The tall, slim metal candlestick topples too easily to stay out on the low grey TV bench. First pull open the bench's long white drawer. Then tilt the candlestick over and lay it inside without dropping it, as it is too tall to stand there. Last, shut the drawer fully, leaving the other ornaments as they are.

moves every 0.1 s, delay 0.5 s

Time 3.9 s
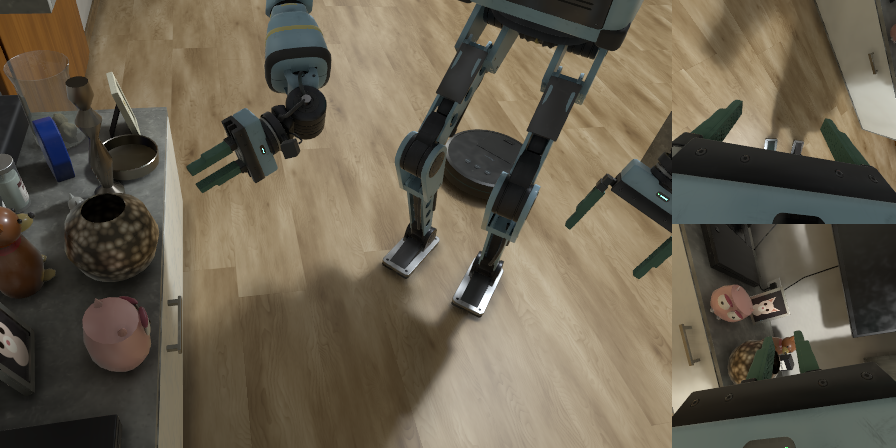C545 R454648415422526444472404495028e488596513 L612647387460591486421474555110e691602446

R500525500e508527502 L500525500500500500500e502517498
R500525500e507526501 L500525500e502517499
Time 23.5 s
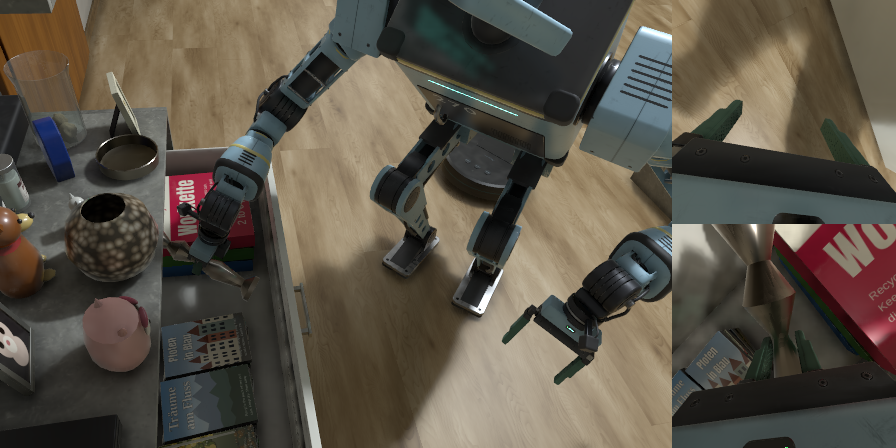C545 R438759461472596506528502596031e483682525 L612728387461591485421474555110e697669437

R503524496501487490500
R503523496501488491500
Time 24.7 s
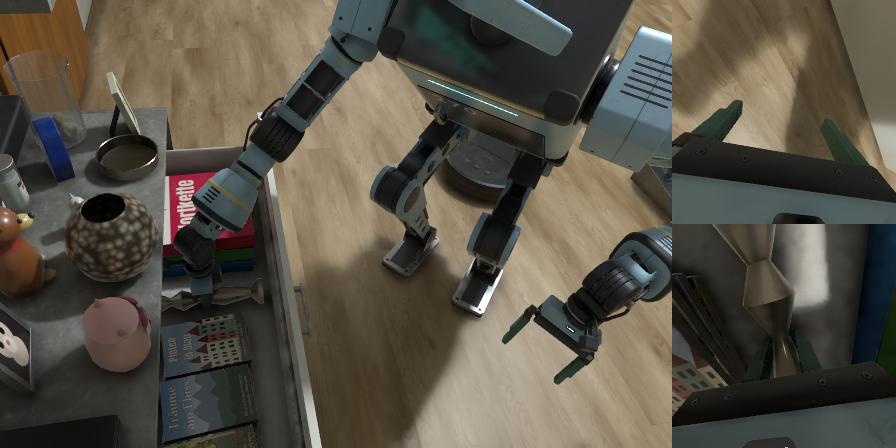C545 R441787456505600501482500598031e482682495 L612728387461591485421474555110e697669437

hold
R501503501500500500531
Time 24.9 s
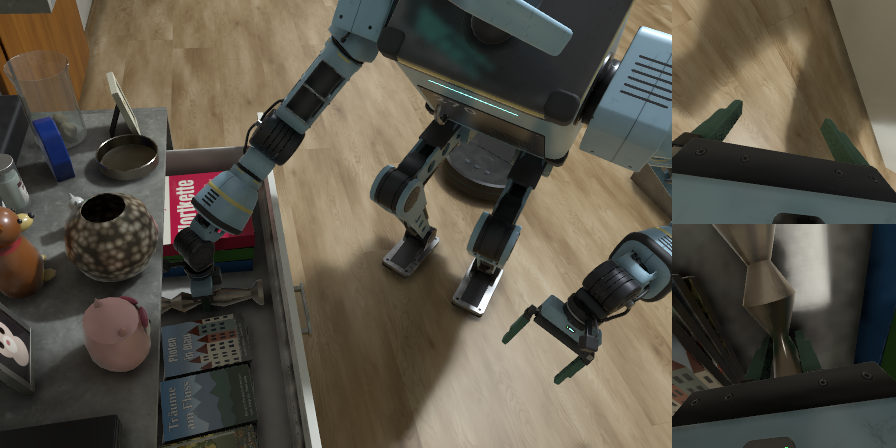C545 R441788456505600501482500598031e482681492 L612728388461591485421474555110e697669437

hold
hold
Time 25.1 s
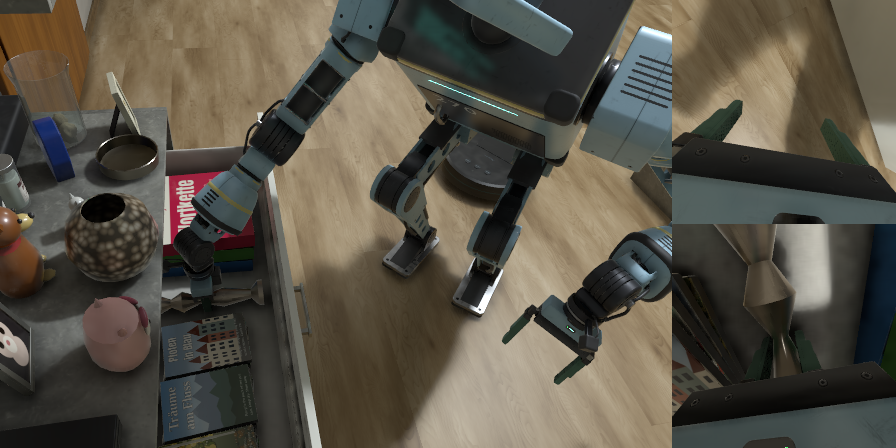C545 R441788456506600501481500598031e482681491 L612728388461591485421474555110e697669437

hold
R499499500
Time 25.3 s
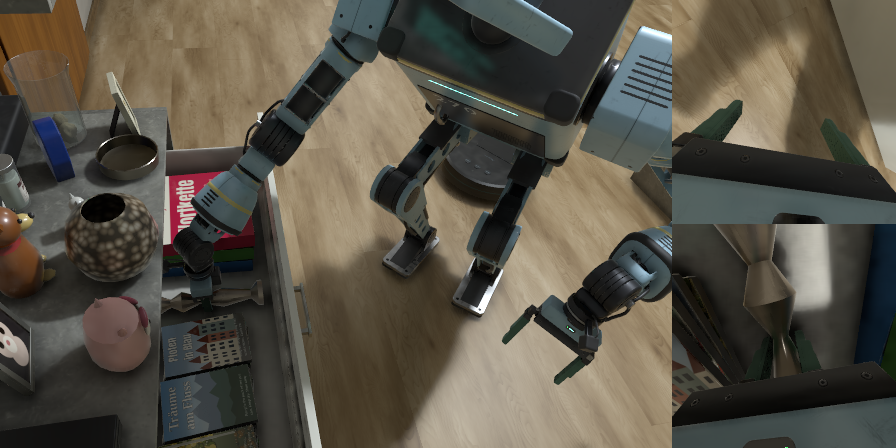C545 R441788456506600501482500598031e482681491 L612728387461591485421474555110e697669437

R500491500
R501483500500500501500
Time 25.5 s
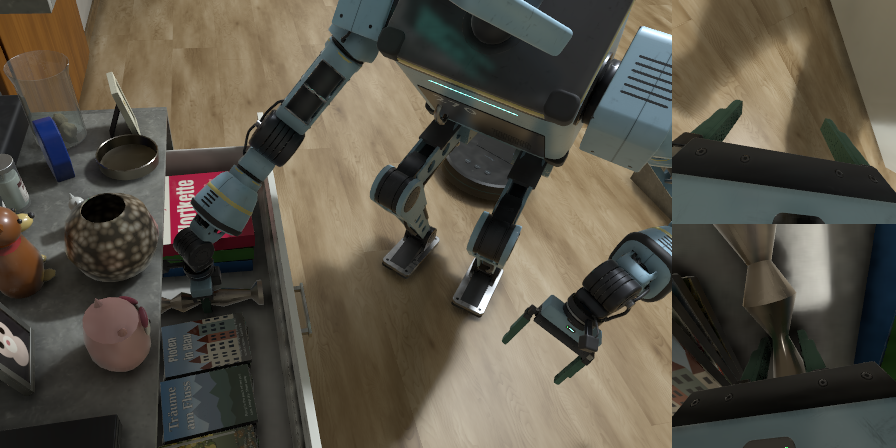C545 R441789456506600501481500598045e482681490 L612728387461591485421474555110e697669437

R502477500500500502500
R504472497499501502500e491498536
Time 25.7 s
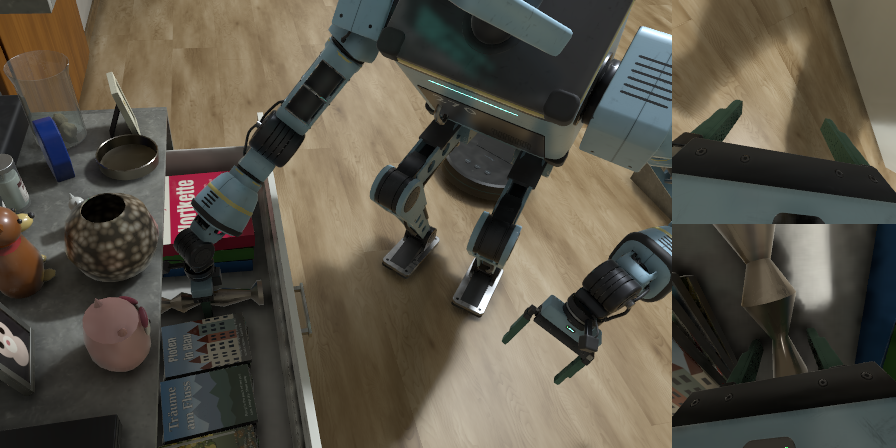C545 R441789456506600501482500598062e482681490 L612728388461591485421474555110e697669437

R506467496499501503500
R509465495499500504500
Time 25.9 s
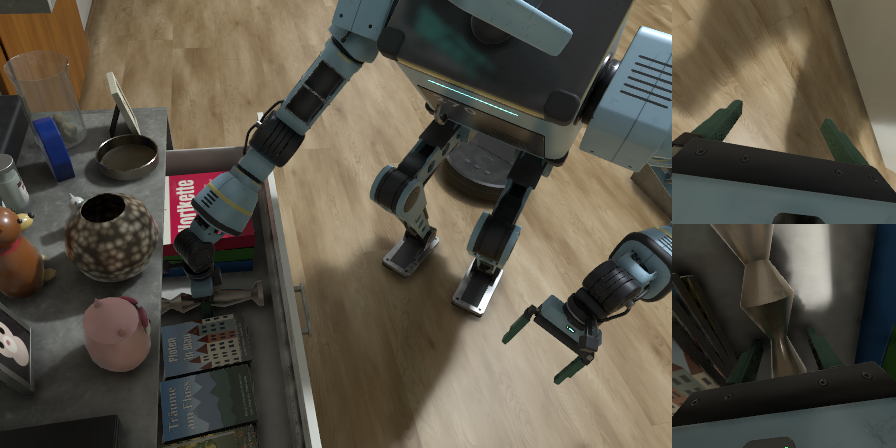C545 R441788456506600501482500598062e482681490 L612728387461591486421474555110e697669437

R511463493498500505500
R511460491498501507500
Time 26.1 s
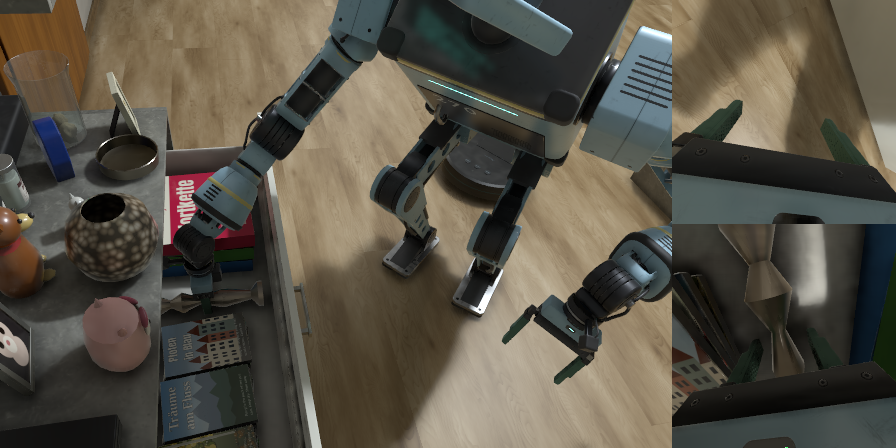C545 R441784456505600501482500598062e481682498 L612728388461591485421474555110e697669437

R511458488498501507500
R509461487499500506500
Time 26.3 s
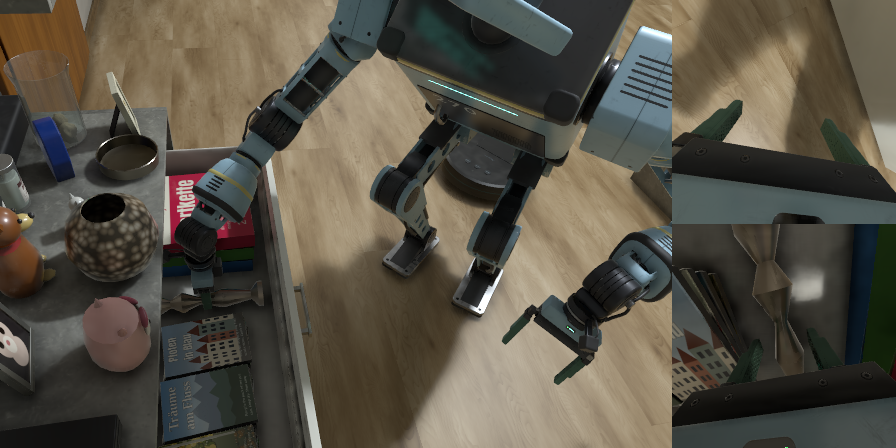C545 R442777455502600501482500598062e480682506 L612728388461591486421474555110e697669437

R508464485499500505500
R508464481499500503500
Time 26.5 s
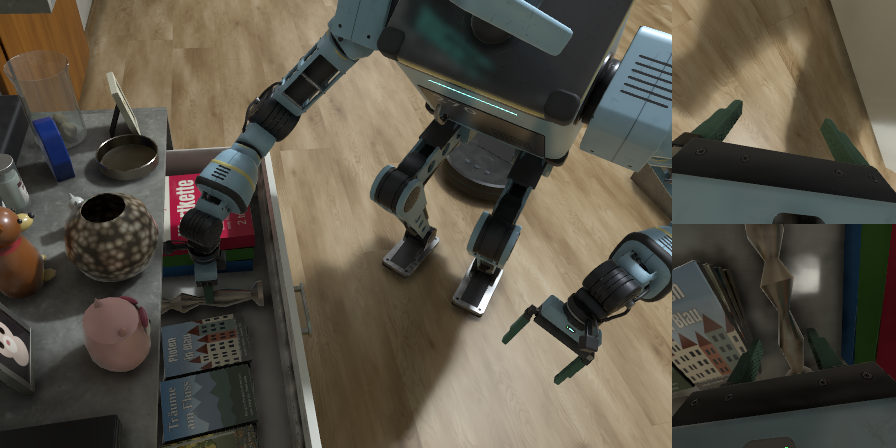C545 R444769454499600500482500598062e479681513 L612728387461591486421474555110e697669437

R513466479499500503500
R520470480499500505500
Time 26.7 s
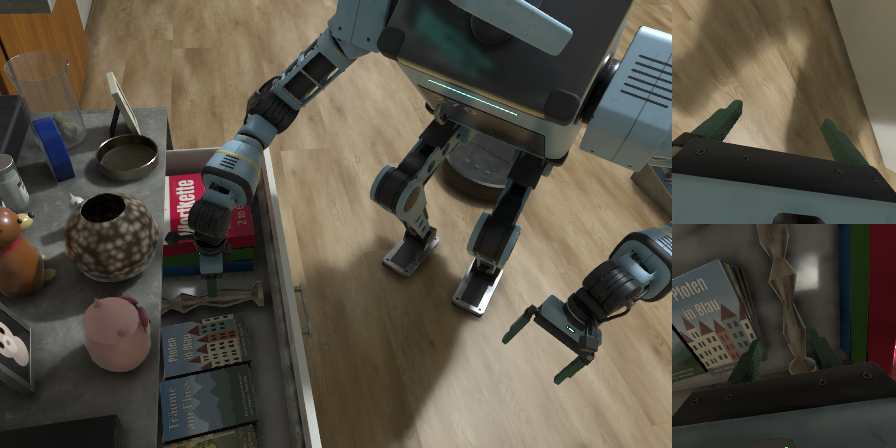C545 R447760452493600499483500599062e478680519 L612728387461591485421474555110e697669437

R526473482499500507500
R529474483498500508500e504504489
